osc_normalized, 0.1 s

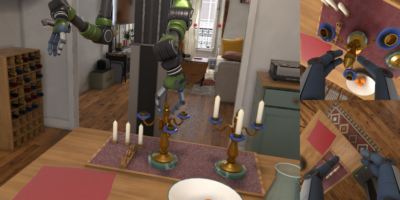R 539 -319 417, 34 -7 -94, -64 -75 -17, 51, tips 0 -35 145, 12 33 146, -12 33 146. L 669 213 250, 7 -20 -98, -29 93 -21, 34, tips 0 26 145, 12 -25 147, -12 -25 147. Base. Camera 1792 324 632, -94 -15 -30, -18 98 6

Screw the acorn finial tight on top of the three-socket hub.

[0.000, 0.000, 0.000, 0.000, 0.000, 0.000, 0.19, 0.000, 0.000, 0.000, 0.000, 0.000, 0.000, 0.000, 0.000, 0.000, 0.001, -0.002, 0.003, 0.004, -0.004, 0.334, 0.45, 0.000, 0.000, 0.000, 0.000, 0.000, 0.000, 0.000, 0.000, 0.000, 0.000, 0.000, 0.000]
